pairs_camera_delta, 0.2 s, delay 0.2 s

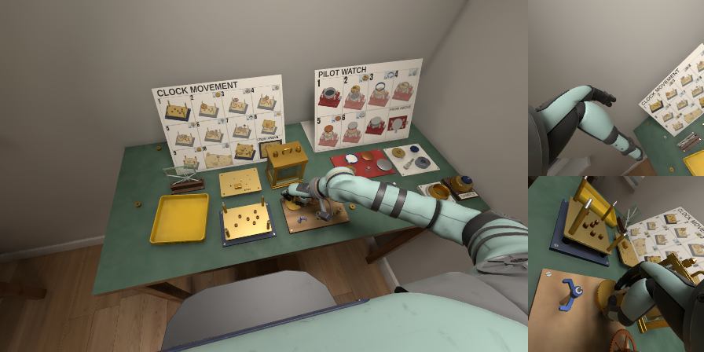R 95 87 705, -6 55 83, -88 -42 21, 6, tips 14 26 90, 15 53 91, 5 36 63. L -300 -283 306, 0 58 81, 21 80 -57, 81, tips 13 10 103, 18 -89 104, 3 -90 105. Base. Head -12 53. Camera 651, 0 -58 -81

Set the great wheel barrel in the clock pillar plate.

R: position x=+0 y=+2 z=+2 rotation rx=-0.1 ry=+0.0 rz=+0.0 grip=-6 thumb thumb_x=+0 thumb_y=+5 thumb_z=+1 index index_x=+0 index_y=-4 index_z=+1 middle middle_x=+0 middle_y=+0 middle_z=+0 | L: position x=+0 y=+0 z=+1 rotation rx=-0.1 ry=+0.0 rz=+0.0 | base forward=+0 left=+0 turn_left=+0.0
